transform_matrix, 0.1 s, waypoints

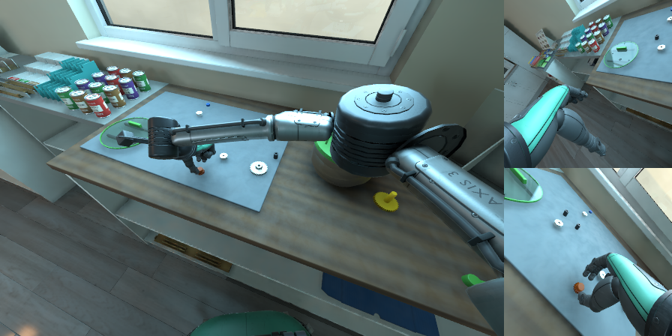R 554 118 45, 4 -3 -100, 98 -20 5, 32, tips 15 23 124, 24 71 125, 7 71 125, -10 40 66, -21 39 60. L 389 429 212, 0 0 -100, -86 -51 0, 96, tips 15 12 123, 21 -106 124, 4 -106 125, -13 -107 122, -28 -104 102. Base. Head -4 37. Camera 173 -6 446, 66 -6 -75, -7 -100 2
right matrix: 0.199 0.979 0.043 0.554 0.980 -0.198 -0.027 0.118 -0.018 0.048 -0.999 0.045; gripper: 0.032; thumb: 0.015 0.023 0.124; index: 0.024 0.071 0.125; middle: 0.007 0.071 0.125; ring: -0.010 0.040 0.066; little: -0.021 0.039 0.060
left matrix: 0.505 -0.863 -0.001 0.389 -0.863 -0.505 -0.005 0.429 0.003 0.003 -1.000 0.212; gripper: 0.096; thumb: 0.015 0.012 0.123; index: 0.021 -0.106 0.124; middle: 0.004 -0.106 0.125; ring: -0.013 -0.107 0.122; little: -0.028 -0.104 0.102
base: 0.000 0.000 0.000
head: -0.076 0.640

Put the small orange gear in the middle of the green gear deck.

right matrix: 0.199 0.979 0.046 0.554 0.980 -0.198 -0.026 0.119 -0.016 0.050 -0.999 0.025; thumb: 0.015 0.024 0.125; index: 0.024 0.070 0.125; ring: -0.011 0.040 0.066
left matrix: 0.503 -0.864 -0.003 0.389 -0.864 -0.503 -0.004 0.428 0.002 0.004 -1.000 0.213
base: 0.001 0.000 0.000
head: -0.078 0.640
